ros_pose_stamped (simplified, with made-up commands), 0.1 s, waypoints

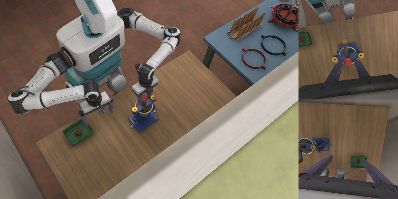R 376 -252 298, 0 0 -100, -22 -97 0, 128. L 442 5 253, 0 0 -100, 14 99 0, 47. Base. Camera 942 -532 1546, -32 37 -87, 70 71 4
right_pose: {position: {x: 0.3756, y: -0.2516, z: 0.2981}, orientation: {x: 0.994, y: -0.113, z: 0.000, w: 0.000}}
right_gripper: {position: 0.1280}
left_pose: {position: {x: 0.4424, y: 0.0047, z: 0.2527}, orientation: {x: 0.073, y: 0.997, z: 0.001, w: 0.001}}
left_gripper: {position: 0.0469}
base: {forward: 0.0000, left: 0.0000, turn_left: 0.000}

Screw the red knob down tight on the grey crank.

right_pose: {position: {x: 0.3759, y: -0.2522, z: 0.2986}, orientation: {x: 0.993, y: -0.115, z: -0.001, w: -0.002}}
left_pose: {position: {x: 0.4424, y: 0.0047, z: 0.2567}, orientation: {x: 0.066, y: 0.998, z: 0.002, w: 0.000}}
base: {forward: 0.0003, left: -0.0001, turn_left: -0.001}
